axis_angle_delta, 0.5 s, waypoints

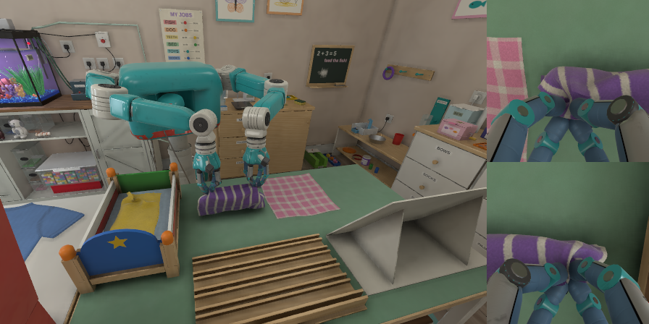R 564 -19 118, 14 -3 -99, -83 -55 -10, 4, tips 0 -9 121, 9 0 124, 0 8 124, -9 0 123. L 592 135 120, 15 -3 -99, 54 -83 11, 6, tips 0 11 122, 12 0 124, 0 -8 123, -10 0 123. Base. Camera 1118 -178 546, -78 39 -50, 44 90 3

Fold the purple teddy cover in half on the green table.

right position: 2.7 -0.6 -2.5; rotation: -0.29 -0.93 0.23 2.0; gripper: 0.0; thumb: 0.0 1.0 -0.6; index: -2.5 0.0 -1.8; middle: 0.0 -2.7 -1.9; ring: 2.3 0.0 -1.6
left position: 2.9 -0.6 -2.5; rotation: -0.17 -0.98 0.00 1.5; gripper: 0.0; thumb: 0.0 -1.4 -0.8; index: -2.7 0.0 -1.8; middle: 0.0 2.2 -1.6; ring: 2.4 0.0 -1.7
base: 0.0 0.0 0.0
